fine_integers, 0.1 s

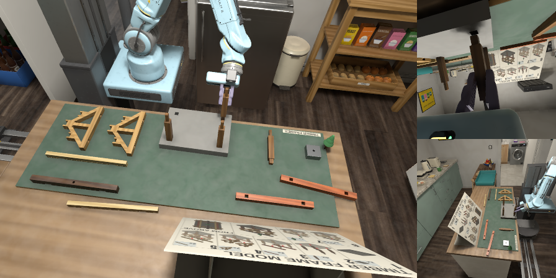R 415 -294 109, -2 -82 -57, 100 -2 -1, 17. Camera 396 -907 727, -3 60 -80, 99 11 4
41536,-29393,10919,16532,16331,-8764,1673

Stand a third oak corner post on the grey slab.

41487,-29436,10633,16648,16336,-8565,0
